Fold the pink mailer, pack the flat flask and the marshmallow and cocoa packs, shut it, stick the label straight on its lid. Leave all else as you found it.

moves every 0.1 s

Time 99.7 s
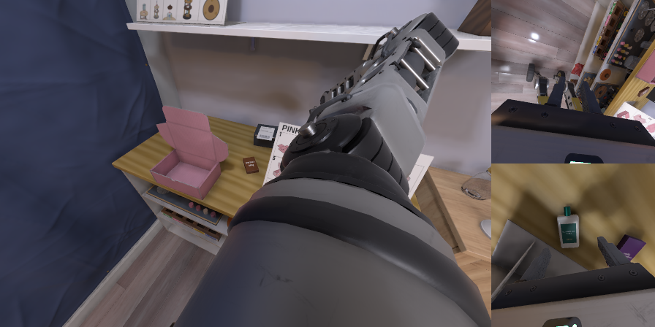C544 R578614390503600496589500546089e573515335 L411606231513591538529459587030e432585150 E438544

hold
hold
R500499501
hold
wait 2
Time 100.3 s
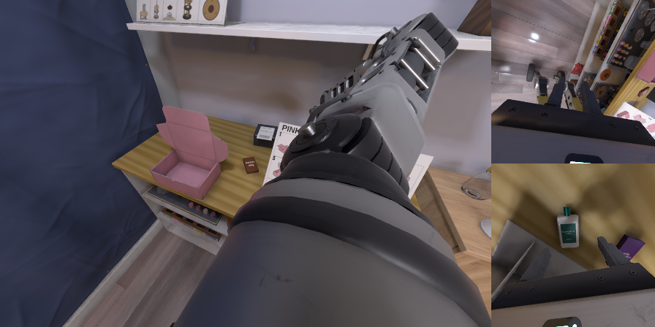C544 R578614390503600495589500546089e573515336 L411606231513591538529459587030e432585150 E438544

R495525497500510500497
R492548495500519501500
R493550497500515501497
R499537499
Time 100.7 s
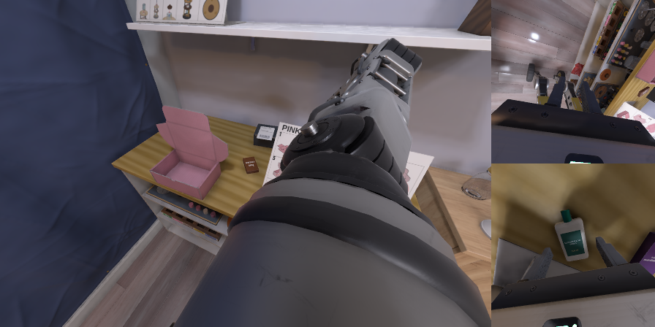C544 R576631389501600495596501529083e569523340 L411606231513591538529460587030e432585150 E438544

R501525498
R500517499500500499497
R500508500
R500503500500500500497
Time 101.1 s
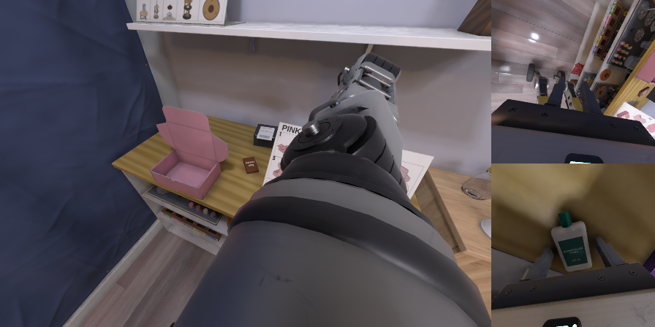C544 R576637388501600495596500529080e565529343 L411606231513591538529459587030e432585150 E438544

hold
R500500500500500500497
hold
R500500500500500500497
